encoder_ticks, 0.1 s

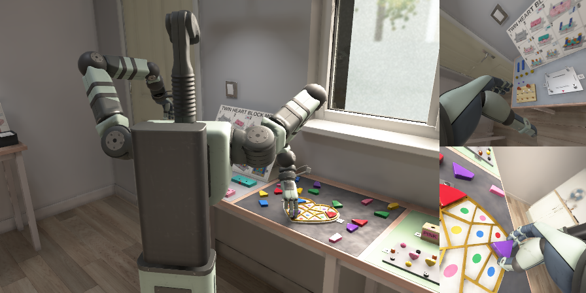R joints 123 37 18 120 57 -33 146, 268 -334 27, 0 -4 -100, -100 -8 0, 32, tips 12 15 104, 21 61 106, 5 57 105, -8 35 49. L joints 155 31 39 108 50 -13 -20, 524 203 307, 0 0 -100, -100 0 0, 81, tips 13 10 103, 18 -89 104, 3 -89 105, -11 -90 102. Torso joints 691. Base. Camera -914 -262 661, 94 16 -31, 16 -99 -2
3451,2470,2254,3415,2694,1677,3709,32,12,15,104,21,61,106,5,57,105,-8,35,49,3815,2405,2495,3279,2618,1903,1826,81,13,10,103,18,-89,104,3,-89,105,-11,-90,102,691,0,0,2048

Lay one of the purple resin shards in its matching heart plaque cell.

3452,2470,2255,3415,2694,1677,3709,33,12,14,104,20,62,106,5,58,105,-8,35,49,3815,2405,2495,3279,2618,1904,1826,81,13,10,103,18,-89,104,3,-89,105,-11,-90,102,691,0,0,2048
